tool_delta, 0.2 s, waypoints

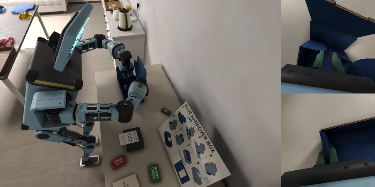R -51 962 762, -35 93 -11, -30 0 95, 9. L -90 914 995, 2 100 0, 91 -2 41, 26. Base. Camera 997, 2 75 66, 100 -3 0

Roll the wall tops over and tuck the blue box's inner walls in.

R495497515500500500499 L501498508502500501501 B500500500
